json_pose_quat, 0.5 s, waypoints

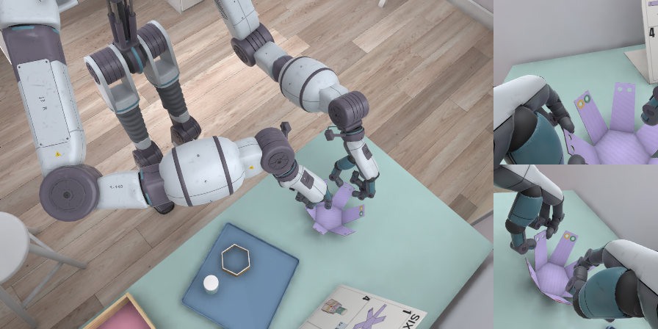R 672 48 914, -6 -3 -100, 92 40 -6, 0, tips 45 96 117, 40 136 150, 7 50 80. L 734 195 864, 7 -37 -93, -98 -20 0, 18, tips 24 -31 133, 25 -84 135, 9 -55 86. Base. Camera 853 -400 1932, -31 35 -88, 68 73 6
{"right": {"position": [0.672, 0.048, 0.914], "rotation": [0.015, -0.548, -0.836, 0.028], "gripper": 0.000, "thumb": [0.045, 0.096, 0.117], "index": [0.040, 0.136, 0.150], "middle": [0.007, 0.050, 0.080]}, "left": {"position": [0.734, 0.195, 0.864], "rotation": [0.122, 0.760, -0.622, 0.145], "gripper": 0.018, "thumb": [0.024, -0.031, 0.133], "index": [0.025, -0.084, 0.135], "middle": [0.009, -0.055, 0.086]}, "base": [0.000, 0.000, 0.000]}

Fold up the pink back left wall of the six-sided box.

{"right": {"position": [0.662, -0.069, 0.918], "rotation": [0.004, -0.434, -0.900, 0.018], "index": [0.040, 0.137, 0.149]}, "left": {"position": [0.698, 0.184, 0.863], "rotation": [0.097, 0.846, -0.500, 0.158], "gripper": 0.016, "thumb": [0.024, -0.032, 0.133], "index": [0.025, -0.083, 0.135]}}
